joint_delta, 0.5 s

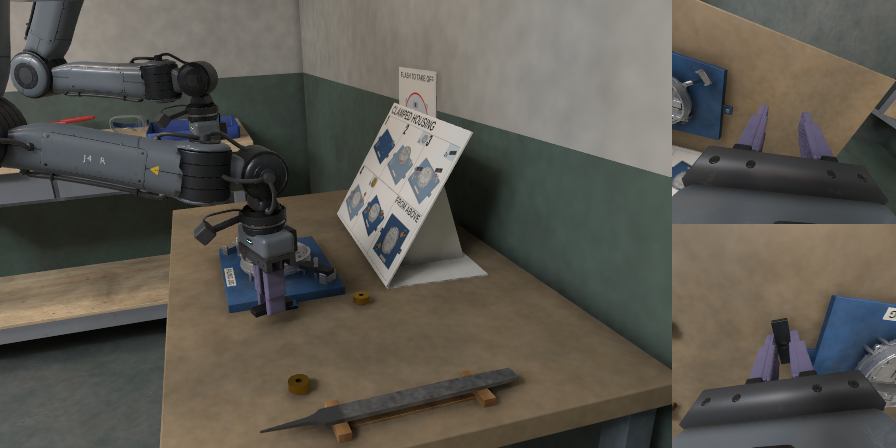R joints -18 2 3 100 -19 -81 -7, 314 -252 38, 0 0 -100, -39 92 0, 19. L joints -35 12 -16 129 5 -91 28, 214 188 141, 0 0 -100, -23 97 0, 44. Torso joints 678. Base. Camera 300 -1014 431, 15 93 -34, 98 -17 -5

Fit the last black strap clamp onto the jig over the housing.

R489549276577709443785481
